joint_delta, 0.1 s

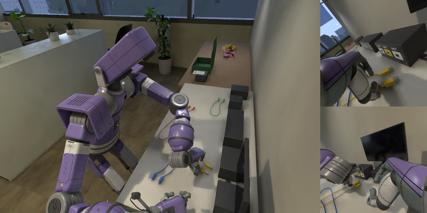R joints 28 51 4 100 111 -63 -7, 460 -242 140, -10 79 -60, 94 28 21, 9, tips 17 30 107, 18 64 108, 6 44 74, -10 40 67. L joints 101 -6 -107 71 55 -116 150, 506 5 34, 13 22 -97, -32 -91 -26, 9, tips 17 -30 107, 18 -64 108, 6 -44 74, -10 -40 66. Torso joints 445. Base. Camera 571 -613 817, -32 76 -57, 93 36 -6

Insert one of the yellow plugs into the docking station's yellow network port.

R500500500500500500500501t500500500i500500500m500500500r500500500 L494496498489496507496501t500500499i500500500m500499500r500500500 B500500500
